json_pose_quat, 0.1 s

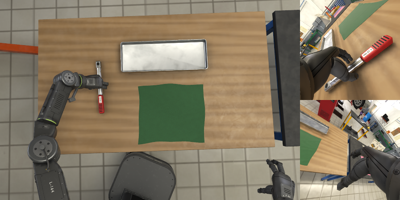R 485 -275 1203, 0 0 -100, 100 0 0, 81, tips 13 -11 103, 20 89 104, 5 90 105, -8 33 56, -18 32 50. L 556 431 882, 0 -1 -100, -46 89 0, 40, tips 13 -13 105, 20 -67 105, 5 -66 105, -8 -34 55, -18 -33 50. Base. Camera 521 142 1939, 7 4 -100, 39 -92 -1
{"right": {"position": [0.485, -0.275, 1.203], "rotation": [0.001, -0.707, -0.707, 0.001], "gripper": 0.081, "thumb": [0.013, -0.011, 0.103], "index": [0.020, 0.089, 0.104], "middle": [0.005, 0.090, 0.105], "ring": [-0.008, 0.033, 0.056], "little": [-0.018, 0.032, 0.050]}, "left": {"position": [0.556, 0.431, 0.882], "rotation": [0.001, 0.239, -0.971, 0.003], "gripper": 0.040, "thumb": [0.013, -0.013, 0.105], "index": [0.020, -0.067, 0.105], "middle": [0.005, -0.066, 0.105], "ring": [-0.008, -0.034, 0.055], "little": [-0.018, -0.033, 0.050]}, "base": [0.000, 0.000, 0.000]}

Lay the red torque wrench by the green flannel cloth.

{"right": {"thumb": [0.013, -0.010, 0.103], "index": [0.019, 0.089, 0.104], "ring": [-0.008, 0.034, 0.055]}, "left": {"position": [0.555, 0.432, 0.873], "rotation": [0.000, 0.240, -0.971, 0.001], "gripper": 0.041, "thumb": [0.013, -0.012, 0.105], "index": [0.020, -0.066, 0.105], "middle": [0.005, -0.067, 0.105], "ring": [-0.008, -0.034, 0.056], "little": [-0.018, -0.033, 0.049]}}
